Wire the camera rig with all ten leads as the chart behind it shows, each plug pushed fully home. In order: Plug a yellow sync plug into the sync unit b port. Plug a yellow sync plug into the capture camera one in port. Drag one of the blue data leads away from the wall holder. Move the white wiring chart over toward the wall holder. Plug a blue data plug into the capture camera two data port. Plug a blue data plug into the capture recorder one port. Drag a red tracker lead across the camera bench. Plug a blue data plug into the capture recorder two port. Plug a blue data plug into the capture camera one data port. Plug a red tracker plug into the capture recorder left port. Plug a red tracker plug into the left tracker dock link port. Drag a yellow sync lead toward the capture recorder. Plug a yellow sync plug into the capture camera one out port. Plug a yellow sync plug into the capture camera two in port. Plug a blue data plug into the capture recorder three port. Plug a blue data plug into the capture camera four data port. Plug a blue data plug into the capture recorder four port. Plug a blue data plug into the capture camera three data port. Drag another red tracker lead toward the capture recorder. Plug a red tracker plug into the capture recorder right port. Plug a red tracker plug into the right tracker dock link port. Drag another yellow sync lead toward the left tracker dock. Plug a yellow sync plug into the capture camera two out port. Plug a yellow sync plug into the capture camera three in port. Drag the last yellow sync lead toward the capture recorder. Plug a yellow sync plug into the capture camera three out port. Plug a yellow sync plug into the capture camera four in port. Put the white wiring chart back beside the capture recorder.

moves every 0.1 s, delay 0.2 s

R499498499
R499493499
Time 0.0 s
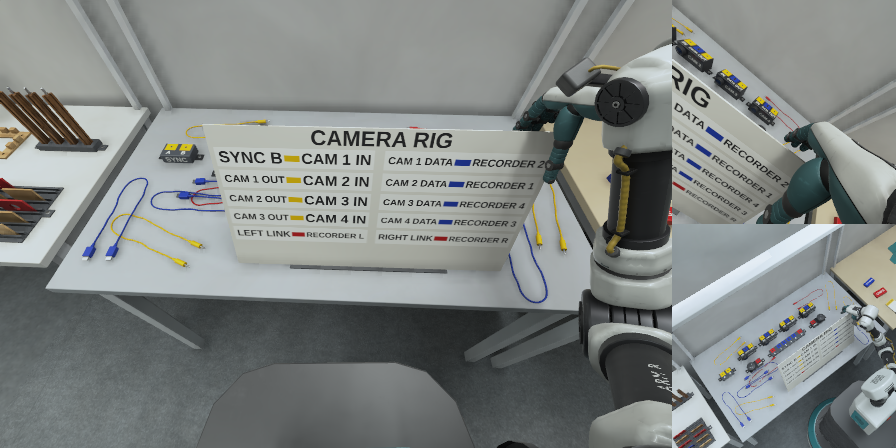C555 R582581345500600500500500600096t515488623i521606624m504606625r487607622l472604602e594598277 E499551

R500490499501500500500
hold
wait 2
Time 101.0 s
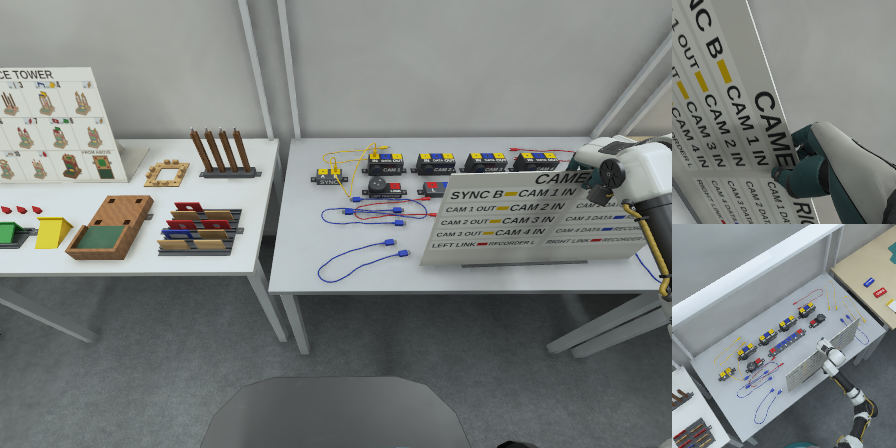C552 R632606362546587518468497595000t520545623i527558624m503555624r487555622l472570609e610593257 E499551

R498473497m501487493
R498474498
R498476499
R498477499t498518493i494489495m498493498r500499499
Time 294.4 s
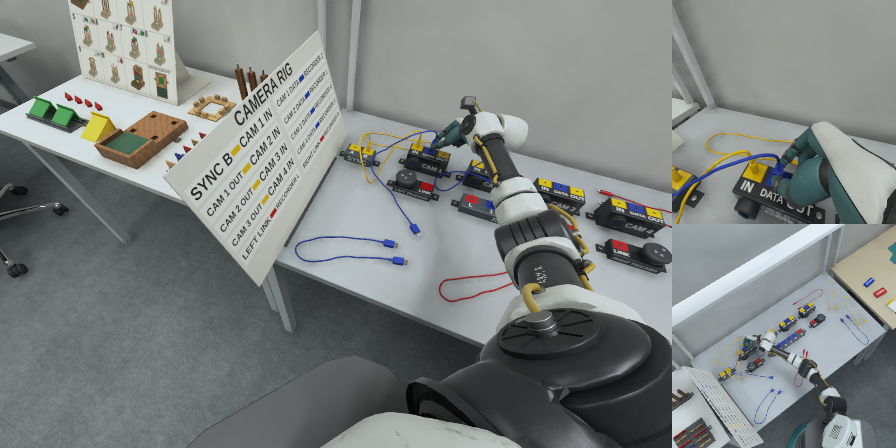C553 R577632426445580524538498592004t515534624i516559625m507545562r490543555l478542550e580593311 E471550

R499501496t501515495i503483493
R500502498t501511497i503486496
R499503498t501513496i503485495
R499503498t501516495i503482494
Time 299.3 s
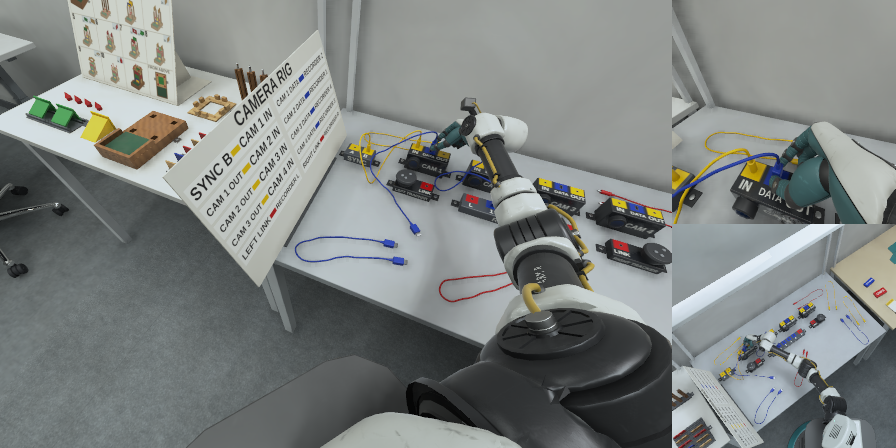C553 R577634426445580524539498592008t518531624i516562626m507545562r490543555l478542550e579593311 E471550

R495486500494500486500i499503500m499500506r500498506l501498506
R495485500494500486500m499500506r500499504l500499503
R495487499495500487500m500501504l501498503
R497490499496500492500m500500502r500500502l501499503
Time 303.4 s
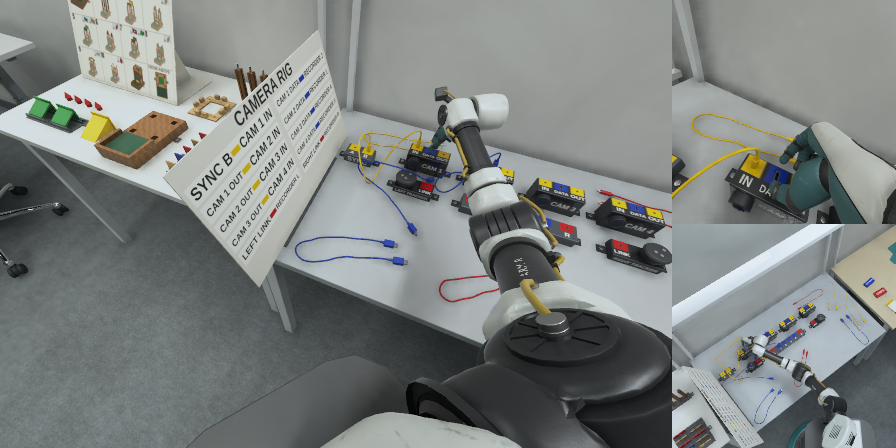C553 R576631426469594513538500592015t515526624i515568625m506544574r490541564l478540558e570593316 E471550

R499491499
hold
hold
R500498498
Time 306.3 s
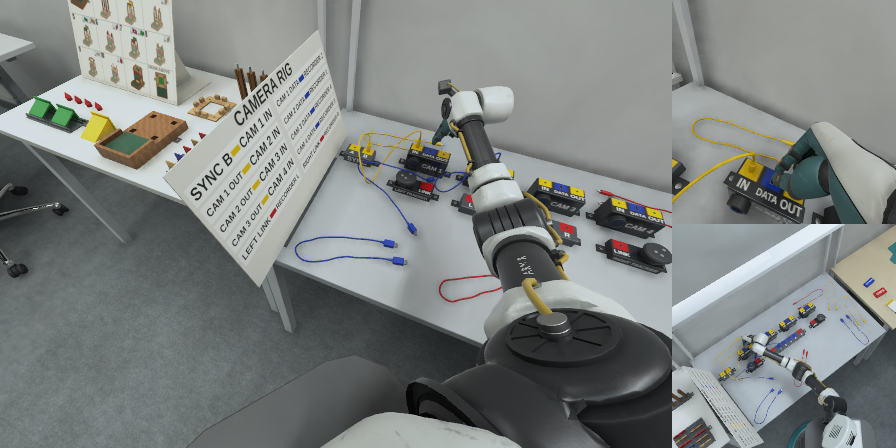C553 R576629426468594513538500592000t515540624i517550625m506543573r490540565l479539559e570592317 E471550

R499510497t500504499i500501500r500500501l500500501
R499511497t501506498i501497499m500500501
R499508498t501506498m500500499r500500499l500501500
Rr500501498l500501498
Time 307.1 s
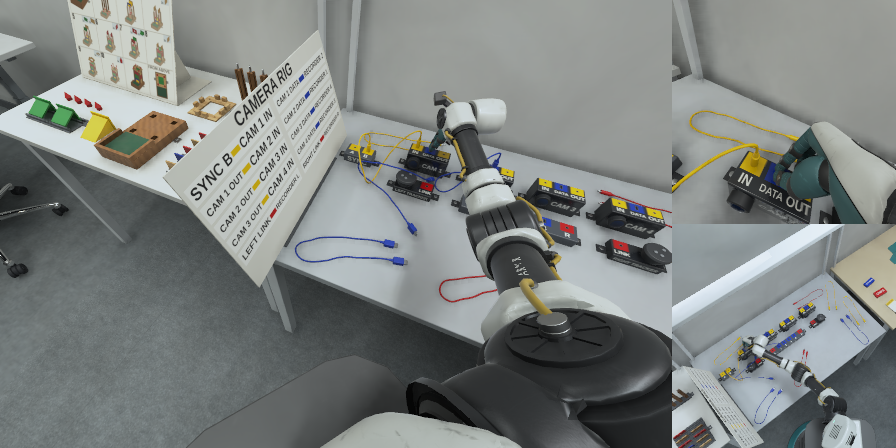C553 R576635426469594513538500592000t515541624i517552626m506544570r490541562l478540556e569594316 E471550

R499485497501498498500t500499500i500501500m500499501r500499501l501500501
R498473496501494495500t500490500i499510500m500499504r500500502l501499503
R497462493502487491500t500485500i498516500m500500505r499501503
R495457490503481487500m500500504r500500502l500499502
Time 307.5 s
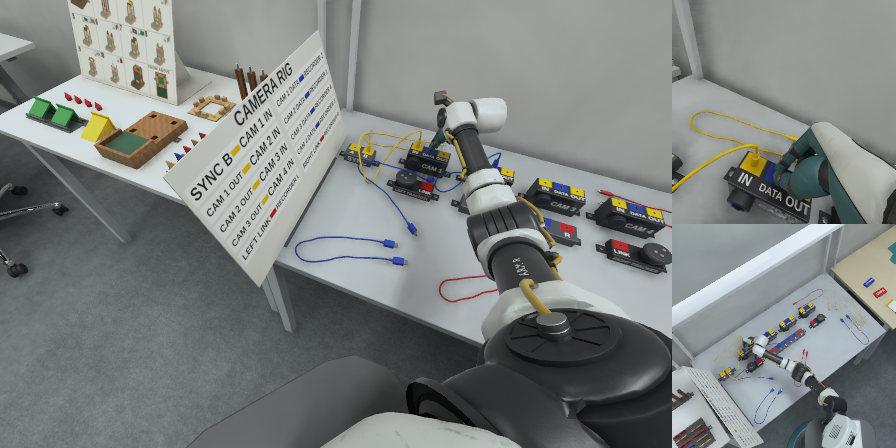C553 R576634426469594513538500593000t515540624i517552626m506544569r490541561l478540556e570594316 E471550

R495456487504477483500t500493500r500500502l500500502
R494459484504475481500t500498500l500500501
R493468479504474481500r500499501
R492480474503473481500r500499501
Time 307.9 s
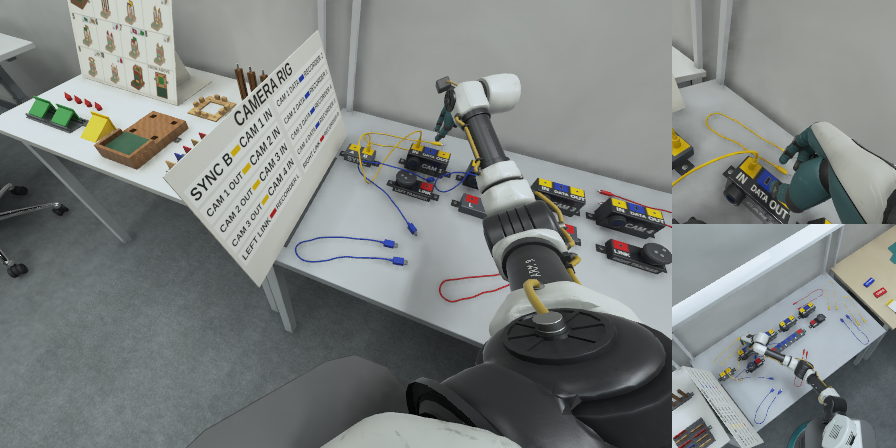C553 R575617423485598511512491599015t515526624i515568626m506543574r490541564l479539559e577591314 E471550

R491498472503473480500
R491514475504473481500
R492529479504473481500r500500501
R495536484504474481500t500501500
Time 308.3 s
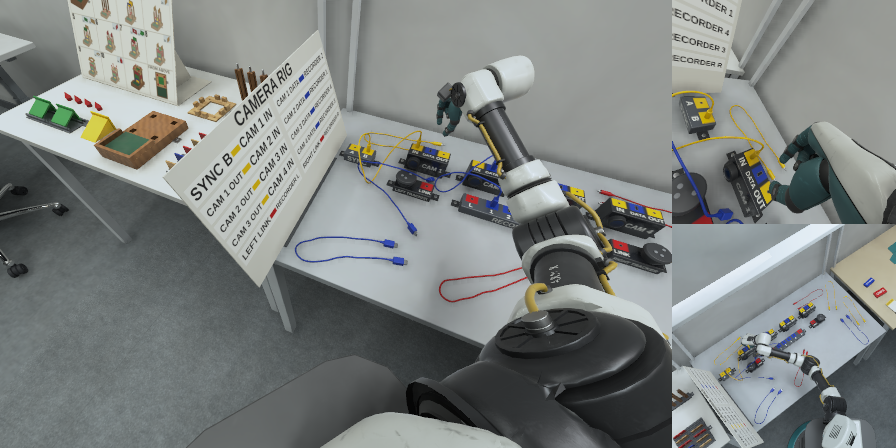C553 R573612414507599514474488596015t515526624i515568626m506543574r490540565l479539559e588589306 E471550

R495537487503476482500
R496534489503479484500
R497526491503483488500
R498519493502488491500
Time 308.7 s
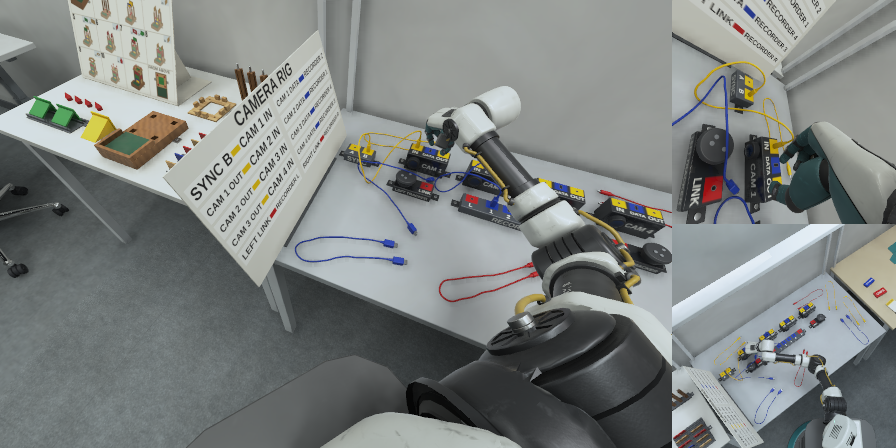C553 R571626409525594524442495581014t515527624i515568626m506543574r490540566l479539559e591593300 E471550

R499508496501493495500
R499502497
hold
hold
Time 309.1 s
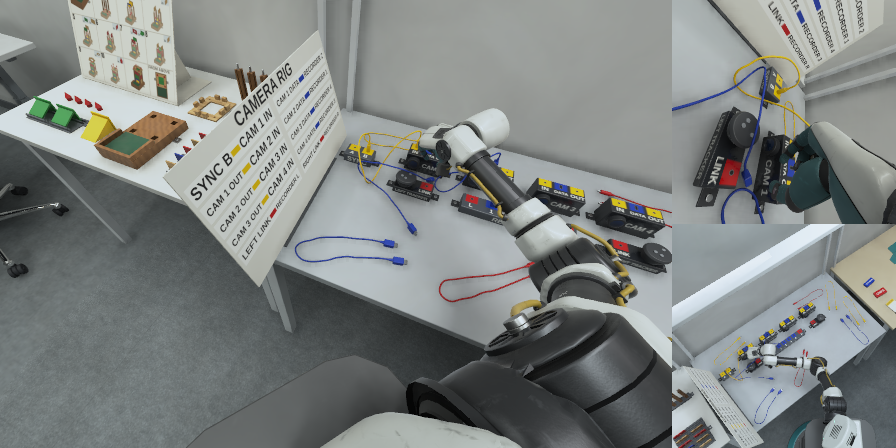C553 R571633407531590530430500571014t515527624i515568626m506543574r490540566l479539559e591595298 E471550

R499498499
hold
R500500499t500499500i500501500
R502509499497500499500
R503519499494500497500
R504525500491499496500
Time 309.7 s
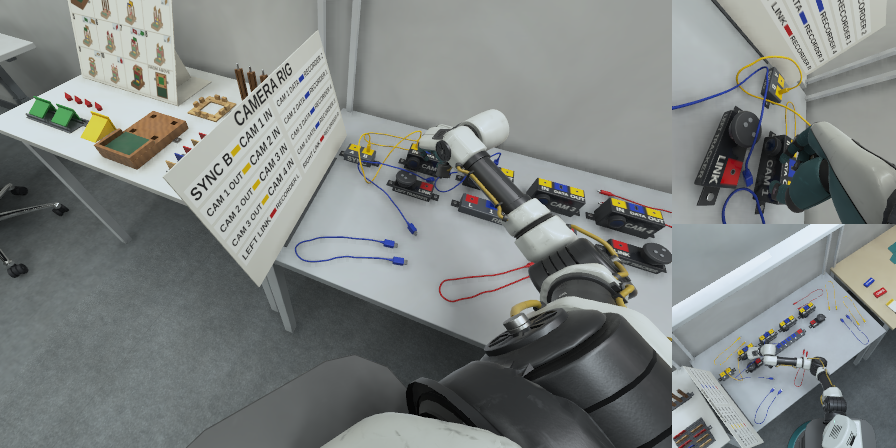C553 R571633407531590530430500571015t515526624i515569626m506543574r490540566l479539559e591595298 E471550

R504526500492499496500
R503523499495499497500
R501519498
R501513498
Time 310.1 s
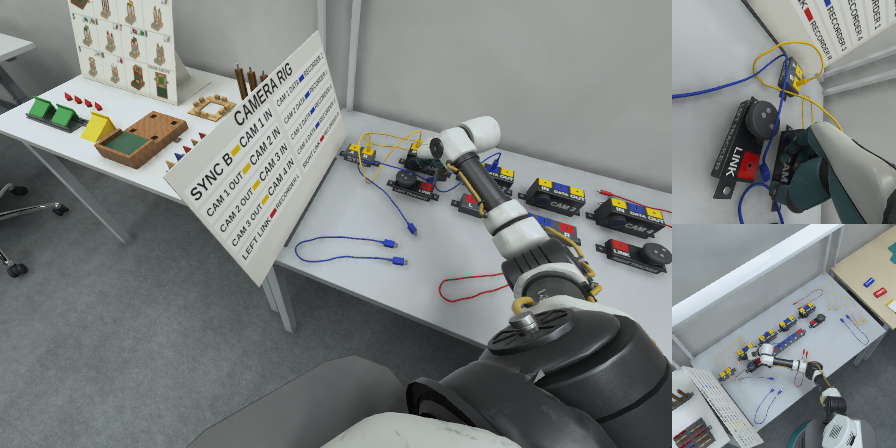C553 R573644407535591520429511570016t515526624i515569626m506543574r490540566l479539559e582601302 E471550

R501508498
hold
hold
hold
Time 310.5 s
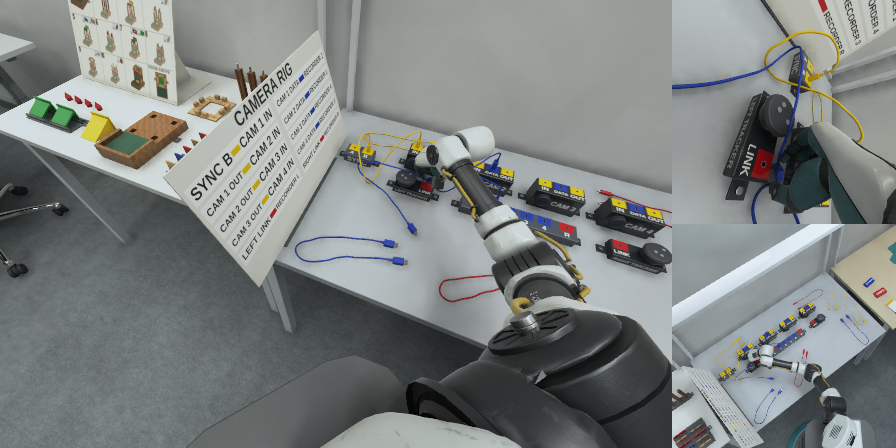C553 R574649406535591520429512570016t515526624i515569626m506543574r490540566l479539559e580603302 E471550

hold
Rt500501500i499498500
Rt500505500i500495500
Ri500494500
Rt500505500i500494500
Rt500504500i500494500
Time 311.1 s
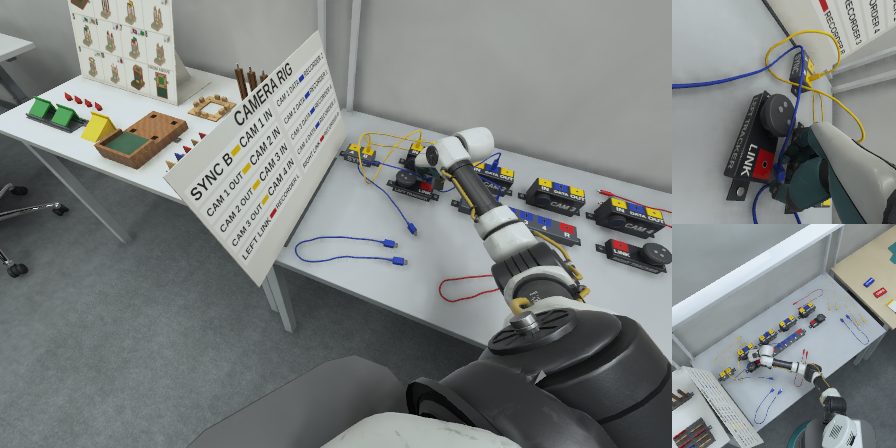C553 R574649406535591520429512570010t515529624i515565626m506543574r490540566l479539559e580603302 E471550

Rt501500500i500497500
Rt501505498i501493497m500500499r500500499l500500499
Rt501511497i502488496m500500497r500500497l500500497
Rt501513497i502487496l501500497
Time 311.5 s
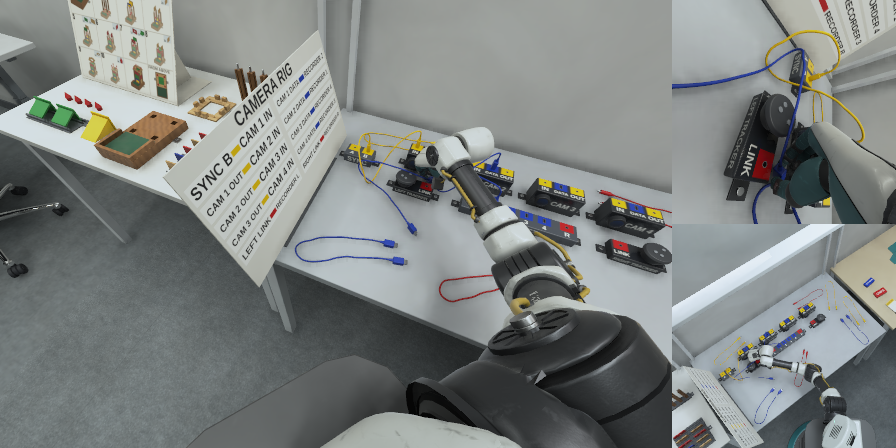C553 R574649407535591520429512570005t515532624i515560626m506543574r490540566l479539559e580603302 E471550

Rt501512497m500500497r500500497
Ri502488496m500500497r500500497l501501498
Rm500500497r500500497l501501498
Rt502512496m500500497r500500497l500500498
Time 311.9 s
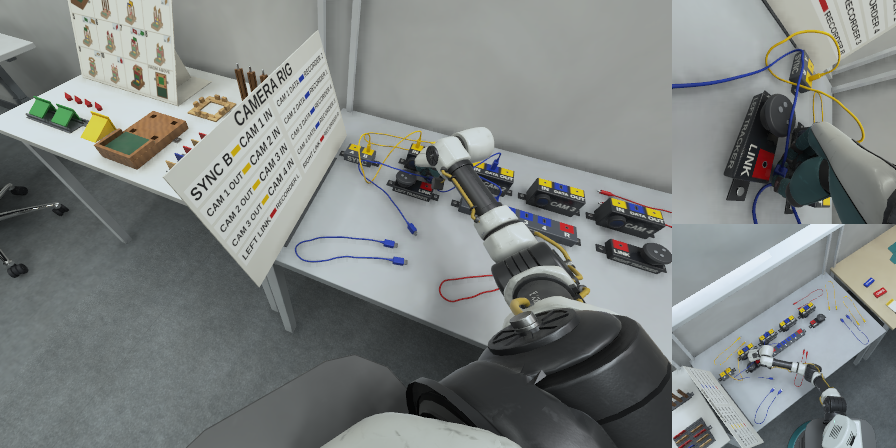C553 R574649407535591520429512570001t515534624i516557625m507544570r490540562l479539556e580603302 E471550

Rt502513496i502488495m500500497r500500497l500500498
Ri502487495m500500497l500500498
Rm500500497r500501497l500501498
R499496499t502514495m500500497
R499493499m500501498l500501499
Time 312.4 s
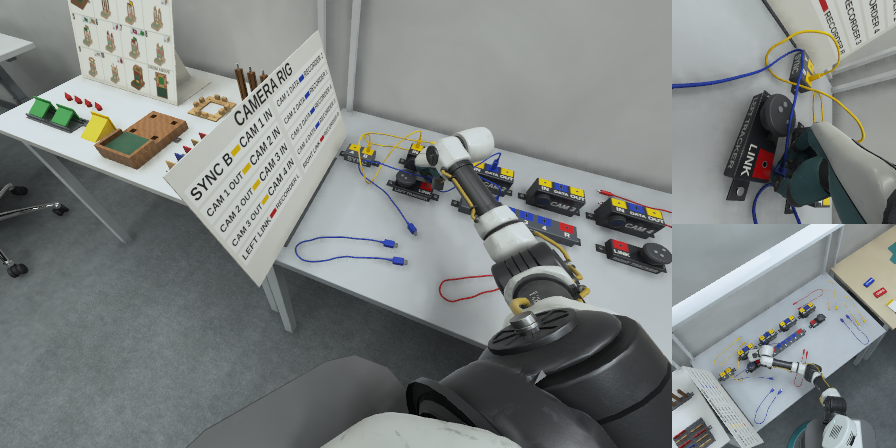C553 R574649407535591520429512570001t515534624i516556625m507544566r490540558l479540553e580603302 E471550

R499488499i502486495r499501499l500501499
R500485498m500501499
R500482498t503514495i503485494r499502499
R500480498t503515495
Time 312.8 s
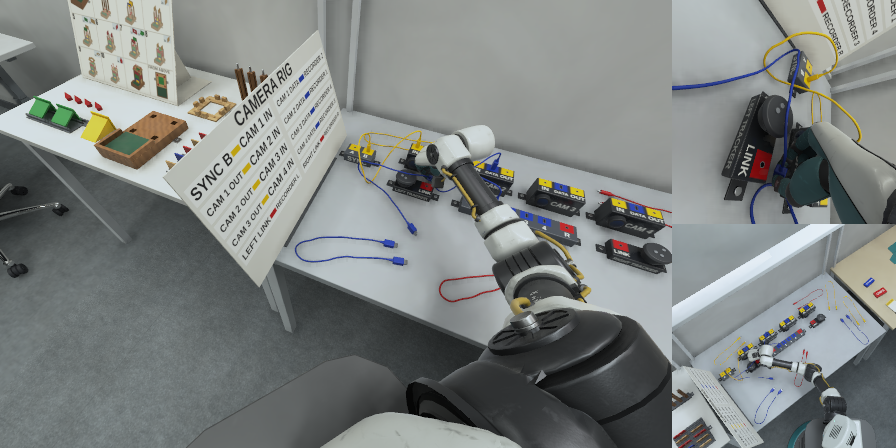C553 R573647407535591520429512570001t515535624i516557625m507545563r490542556l478541551e581601302 E471550

R499480499
R500483499i502485494
hold
hold
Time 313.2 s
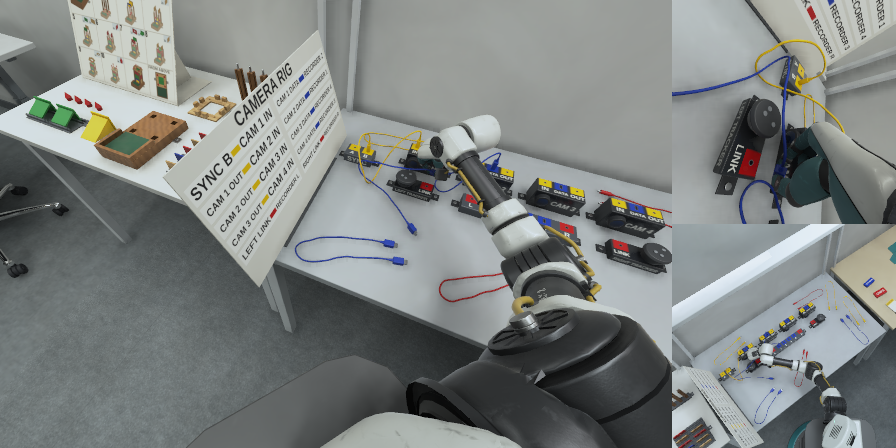C553 R574640407535591520429512570001t515535624i517557625m507545563r490543556l478542551e583599302 E471550

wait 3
R499498499
hold
R499498499
hold
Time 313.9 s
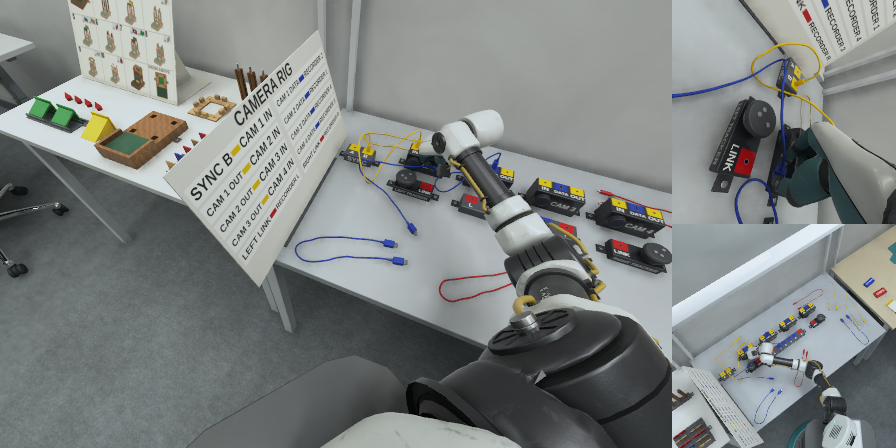C553 R574639407535591520429512570001t515535624i517557625m507545563r490543556l478542551e584599302 E471550

hold
R496488495499500501500t504518493i503482492
R490478490497499502500t505525490i504476489
R479473479494497504500t505525489i504475487
R469477468490495506500t505526489i504474487
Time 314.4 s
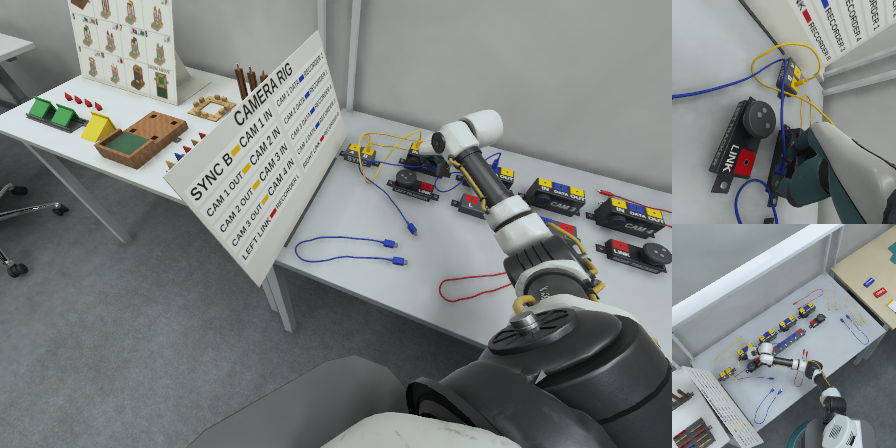C553 R573638406535592520429512570001t515535624i517556625m507545563r490543556l478542551e584598302 E471550

R460483458487494509500
R455488454485493510500i505475488
R453494451484493510500
R451497450484492510500
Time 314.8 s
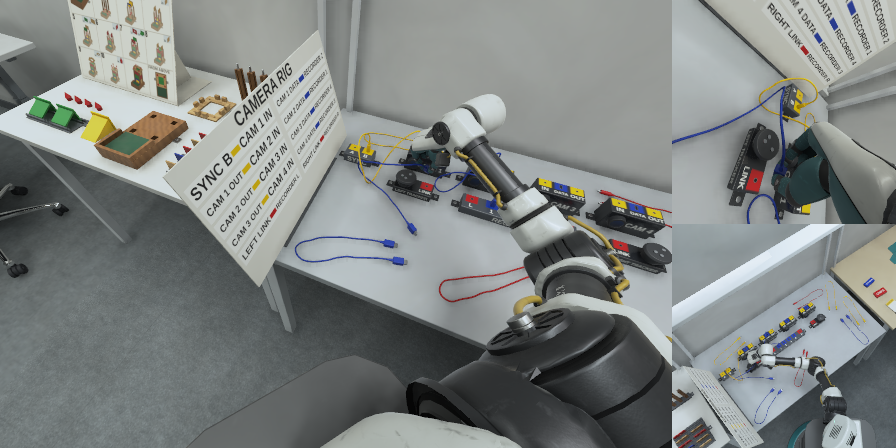C553 R560630394526596510424514563000t516535624i516556625m507545563r490543556l478542551e591592300 E471550

R452502451484493511500
R452507453484493511500
R456513457485493510500
R460517461486494509500
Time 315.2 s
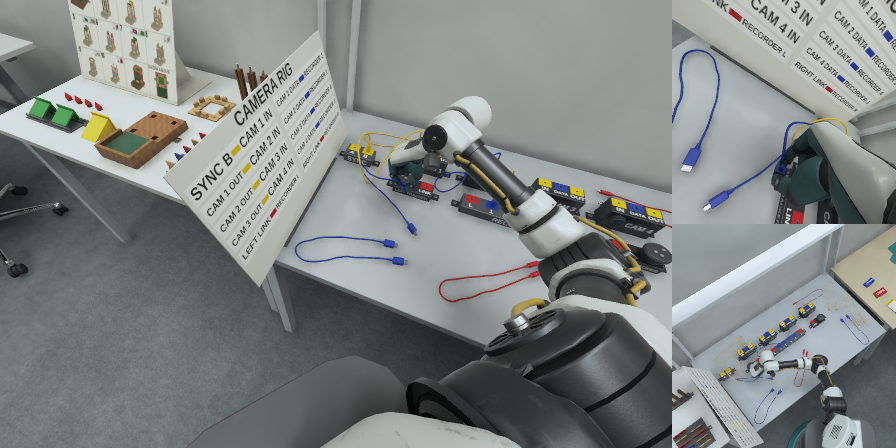C553 R542630375512599492416515553000t516535624i516556625m507545563r490543556l478542551e592594298 E471550

R469515469489495507500
R478512477492496505500
R488505487496498503500t502526489i505473487
hold
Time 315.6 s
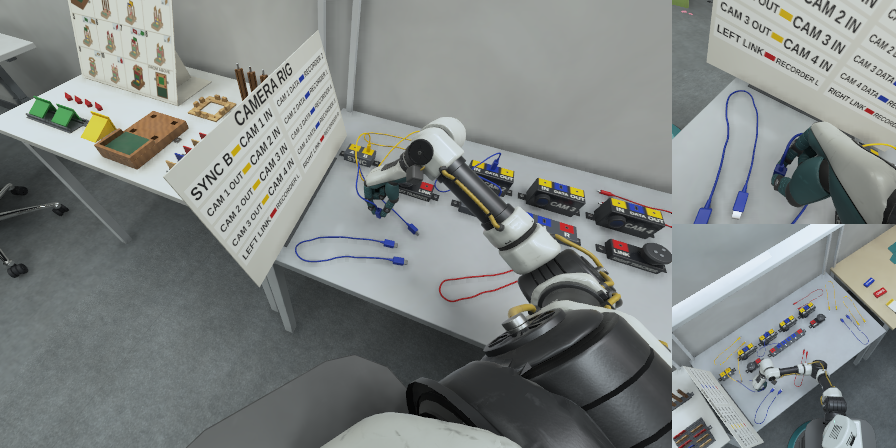C553 R527636361503597476411514544000t516535624i516556625m507545563r490543556l478542551e587602296 E471550

R499498499
hold
hold
hold
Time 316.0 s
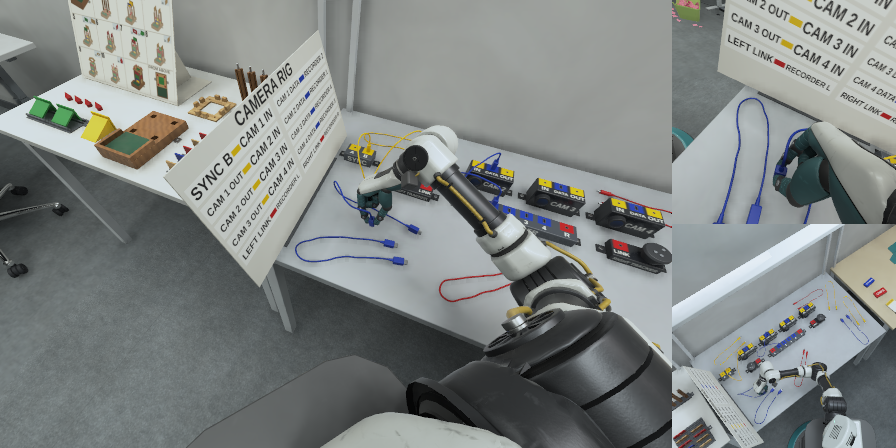C553 R525637359502597474410513542000t513536623i517556625m507545563r490543556l478542551e586603295 E471550

hold
hold
B500494498
B499485494
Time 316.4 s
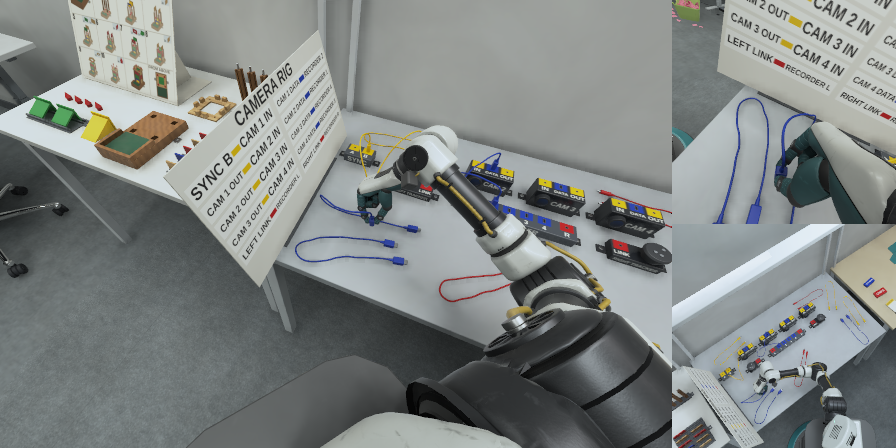C553 R525637359502597474410513542000t511536623i517556625m507545563r490543556l478542551e586603295 E471550

B498475490
B497466487
B496460484
B495455482
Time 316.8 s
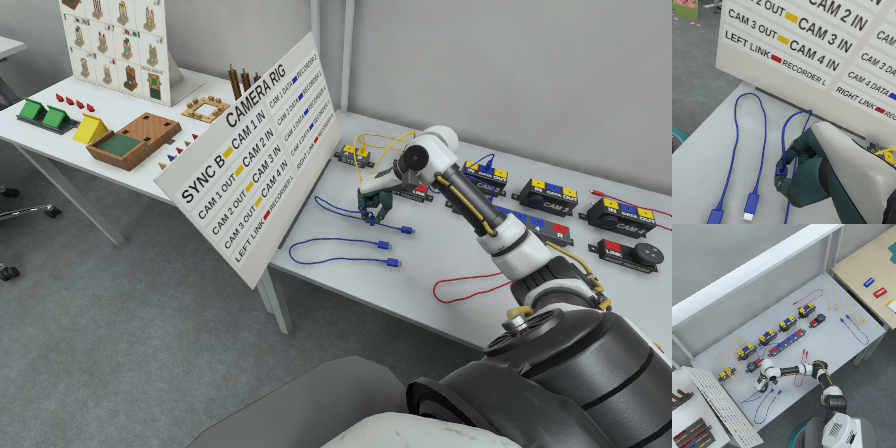C553 R526637360502597474410513542000t511536623i517556625m507545563r490543556l478542551e590603296 E471550

B495453481
B496453482
B496455483
Rt507526489 B496461485
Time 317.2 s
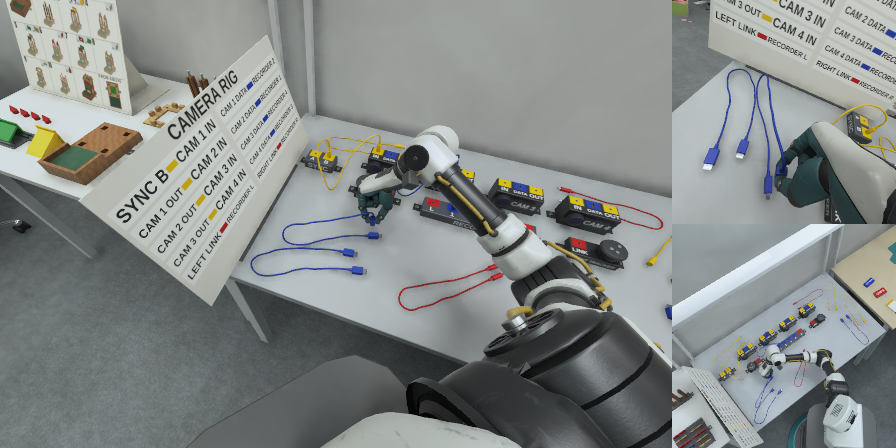C553 R526637359501597474410513542000t511536623i517556625m507545563r490543556l478542551e586603295 E471550

B497468487
B498477490
B499487495
hold
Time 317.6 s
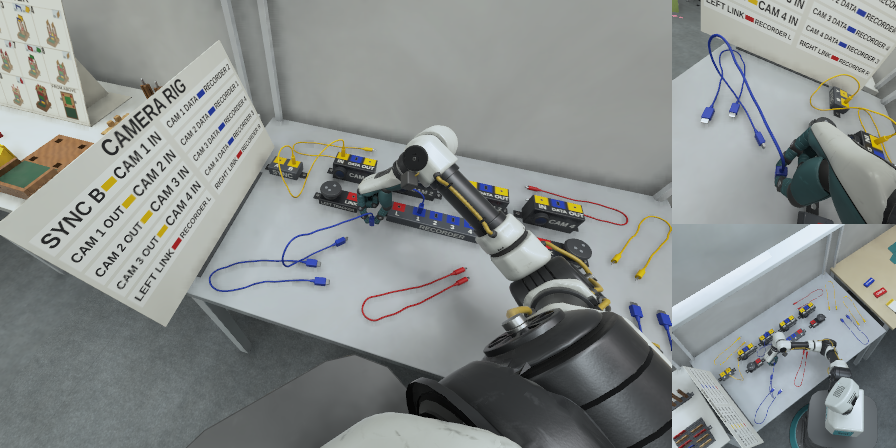C553 R525637359501597474410513542000t511536623i517556625m507545563r490543556l478542551e586603295 E471550

hold
hold
hold
hold
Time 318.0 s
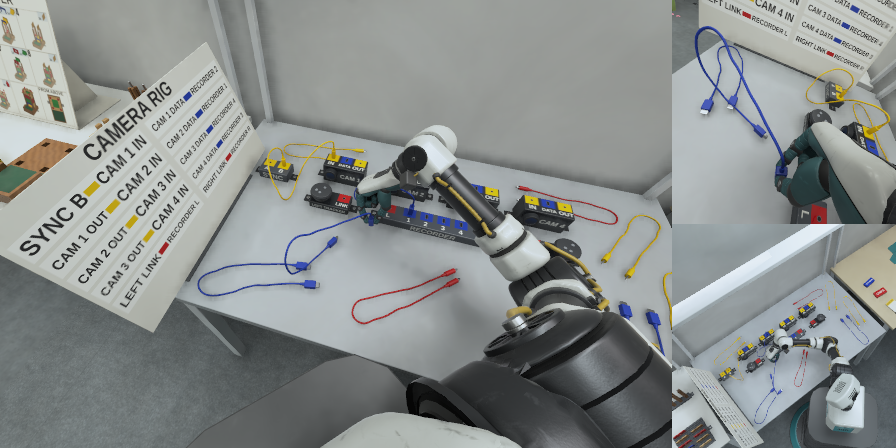C553 R525637359502597474410513542000t511536623i517556625m507545563r490543556l478542551e585603295 E471550

hold
Rt508527489
hold
hold
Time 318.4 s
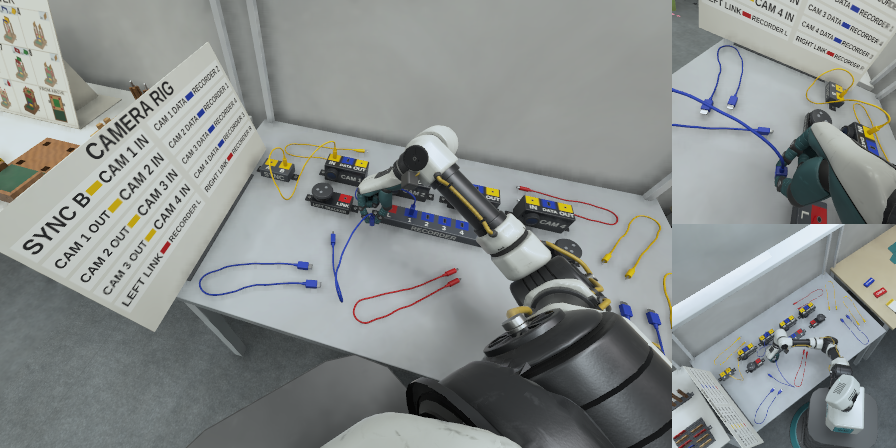C553 R525637359501597474410513542000t511536623i517556625m507545563r490543556l478542551e586603295 E471550

hold
hold
hold
hold
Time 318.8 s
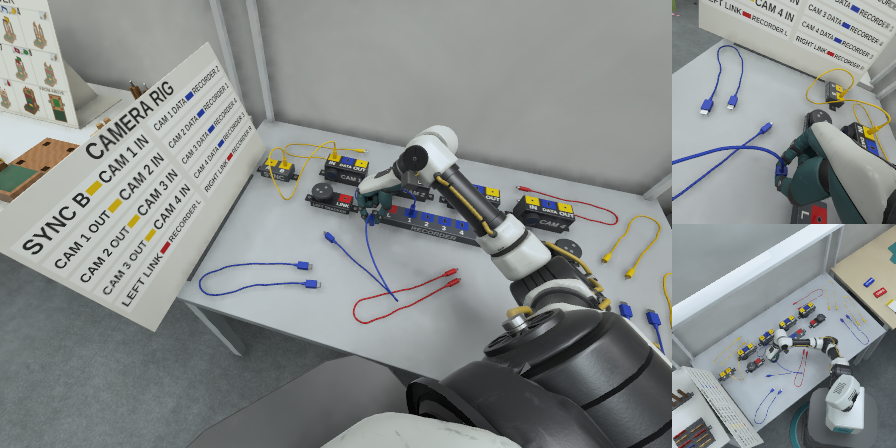C553 R525637359502597474410513542000t511536623i517556625m507545563r490543556l478542551e586603295 E471550

hold
hold
hold
hold
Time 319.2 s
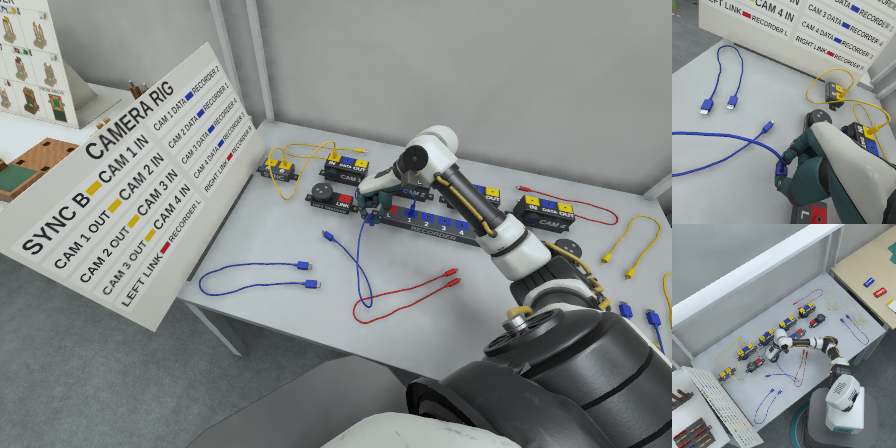C553 R525637359502597474410513542000t511536623i517556625m507545563r490543556l478542551e586603295 E471550

hold
hold
Rt509526489
hold
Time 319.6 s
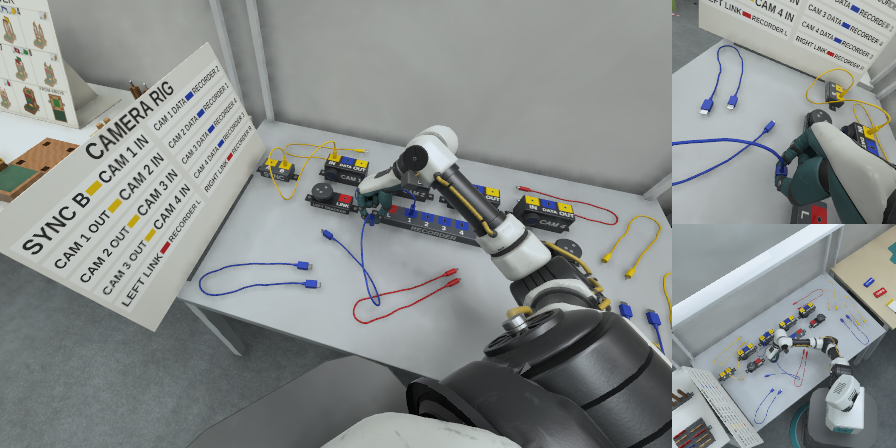C553 R525637359502597474410513542000t511536623i517556625m507545563r490543556l478542551e586603295 E471550

R503496500
R511490503499499502500
R523482507498498503500
R536476511497496505500
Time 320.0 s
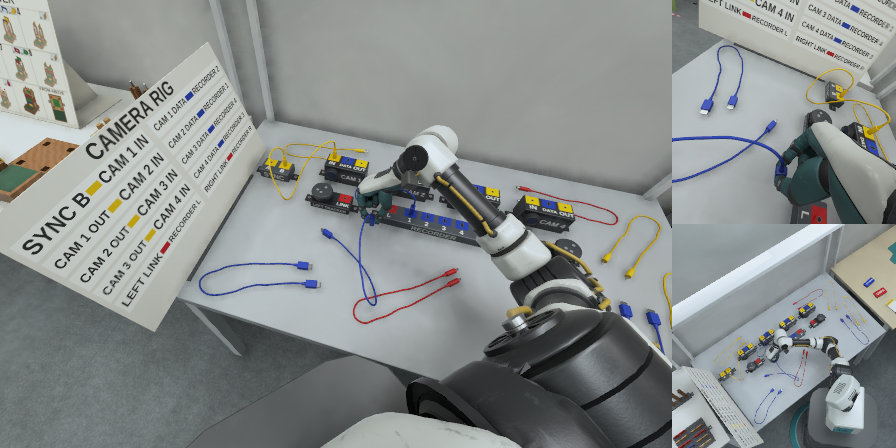C553 R526636359502597474410513542000t512536623i517556625m507545563r490543556l478542551e588601296 E471550

R547476514496495506500
R556484517495495507500
R560494519495495507500
R558505518495495507500
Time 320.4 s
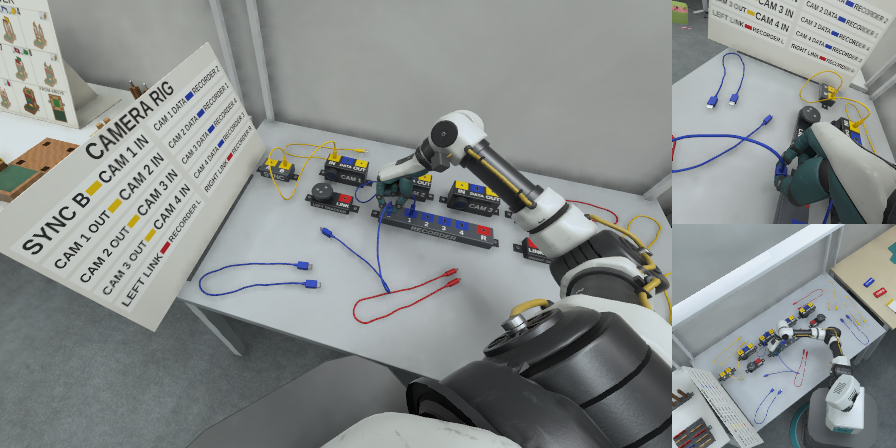C553 R540629364497595470407508537000t512536623i517556625m507545563r490543556l478542551e598583299 E471550

R548512515496496506500
R533517509497497504500
R519516504498498502500
R507510500
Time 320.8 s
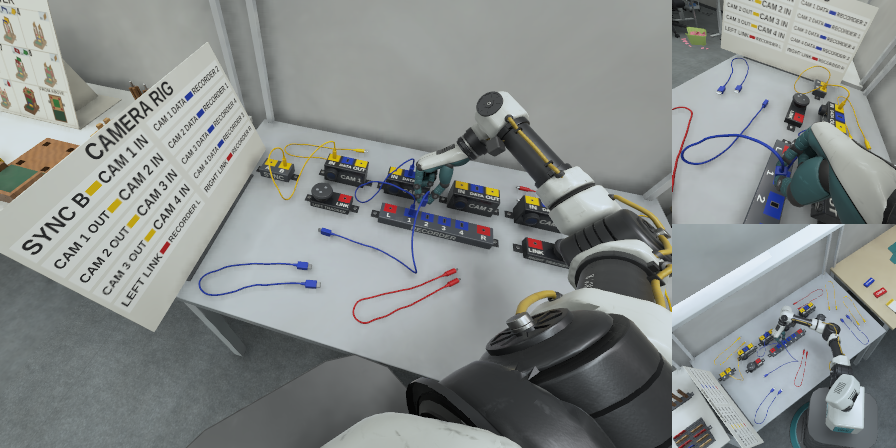C553 R561631370489593464405501532000t512536623i517556625m507545563r490543556l478542551e594584303 E471550

hold
hold
hold
R500505498496502500500
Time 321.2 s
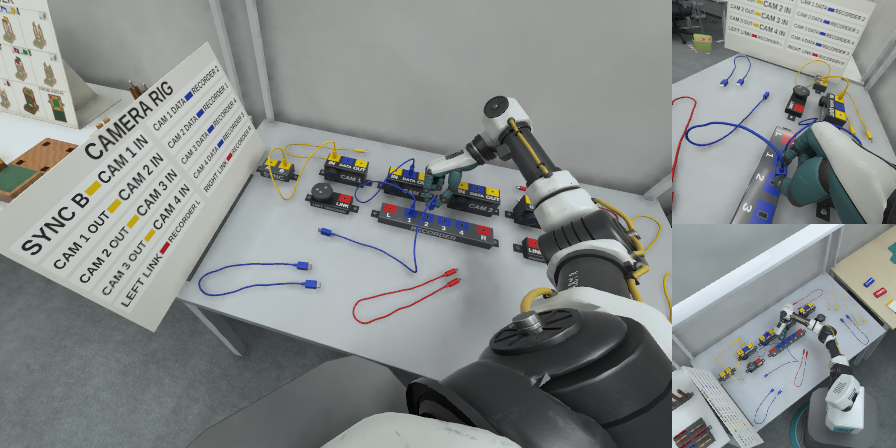C553 R564635371489592463405501530000t512536623i517556625m507545563r490543556l478542551e591586305 E471550

R500511497492504501500
R499512497
R498508498497502501500
R499506498
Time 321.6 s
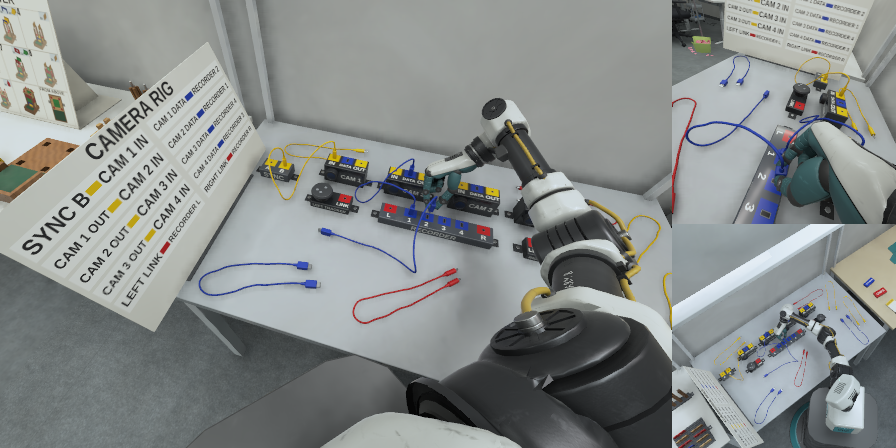C553 R564638371487589457406502533000t512536623i517556625m507545563r490543556l478542551e588589307 E471550

R499505498500500500500
R500503498
R500501498
R500501498
